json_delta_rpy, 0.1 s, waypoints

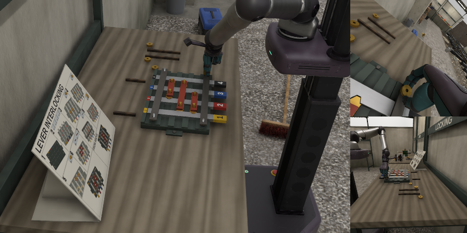R 357 -107 59, 1 0 -100, -11 -99 0, 21, tips 11 28 124, 24 64 125, 6 64 126, -10 43 56, -22 42 51. Base. Camera 513 1410 951, -2 -80 -60, -100 -2 5

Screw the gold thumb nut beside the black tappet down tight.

{"arm": {"position": {"x": 0.0, "y": 0.4, "z": 0.7}, "rotation": {"roll": 0.0, "pitch": 0.0, "yaw": -2.8}, "grip": 0.06, "thumb": {"thumb_x": 8.7, "thumb_y": 22.1, "thumb_z": -7.0}, "index": {"index_x": -1.5, "index_y": -10.5, "index_z": -3.7}, "middle": {"middle_x": -0.5, "middle_y": -11.0, "middle_z": -4.2}, "ring": {"ring_x": -0.2, "ring_y": 0.3, "ring_z": -0.1}, "little": {"little_x": 0.5, "little_y": -0.4, "little_z": 0.3}}, "base": {"forward": 0.3, "left": -0.4, "turn_left": 0.0}}
